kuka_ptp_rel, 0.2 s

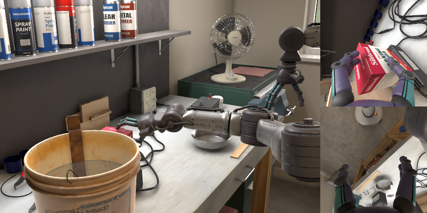R joints 137 -7 58 69 -32 -82 -33, 323 45 274, 0 0 -100, 0 100 0, 83, tips 0 -50 96, 8 49 97, -8 49 97. L joints 78 -14 -96 74 114 -24 7, 481 456 167, 54 74 -41, 5 -51 -86, 48, tips 0 30 96, 8 -29 97, -8 -29 97. Torso joints 410. Camera -456 545 548, 93 -19 -30, -21 -98 -1

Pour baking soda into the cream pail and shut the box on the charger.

L: PTP_REL {A1 0.72, A2 -2.96, A3 -0.53, A4 4.40, A5 1.32, A6 -1.49, A7 -2.36}
L: GRIP(51.0)
L: SET_thumb({thumb_x 0.0, thumb_y 1.0, thumb_z 0.0})
L: SET_index({index_x 0.0, index_y -1.2, index_z 0.0})
L: SET_middle({middle_x 0.0, middle_y -1.4, middle_z 0.9})
